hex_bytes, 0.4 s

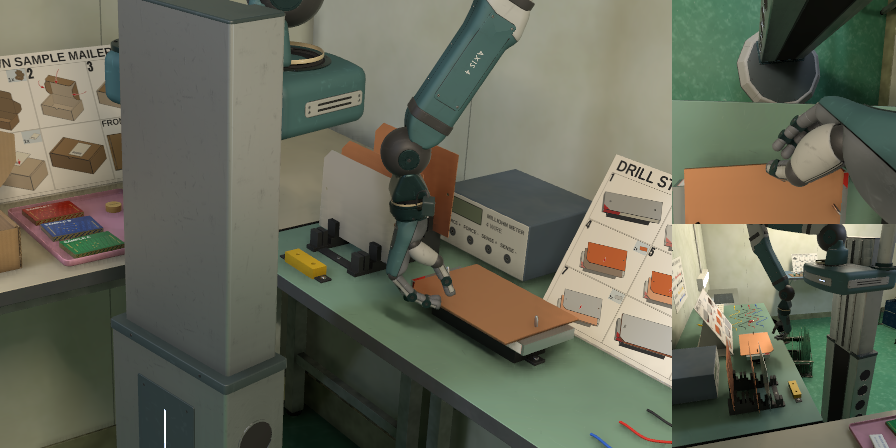R 197 753 1574, 72 69 -5, -69 72 8, 12, tips 15 33 124, 21 61 125, 5 60 125. Base. Camera 849, 2 38 93, 100 -5 0

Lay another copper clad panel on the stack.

7757A277E7987D47E1D457FD7E58007FF81980080081B800800800800
